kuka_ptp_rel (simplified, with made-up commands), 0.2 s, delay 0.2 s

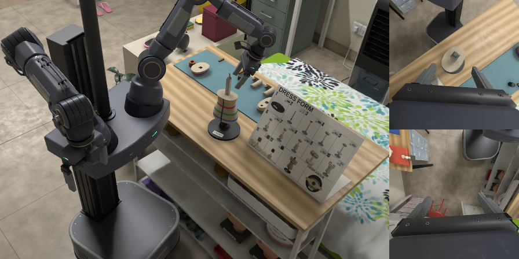R joints 19 -6 2 93 -19 87 -18, 323 -399 433, 0 0 -100, 0 100 0, 110. L joints 40 21 15 88 -18 89 16, 344 409 285, -35 -25 -90, -58 82 0, 85. Torso joints 583. Base. Camera 980 -887 1320, -40 62 -68, 83 56 3

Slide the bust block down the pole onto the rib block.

R: PTP_REL {A1 -0.01, A2 0.05, A3 0.01, A4 -0.03, A5 -0.01, A6 0.00, A7 0.02}
L: PTP_REL {A1 5.83, A2 -3.79, A3 -5.26, A4 4.64, A5 6.10, A6 -7.93, A7 6.47}
L: GRIP(84.6)
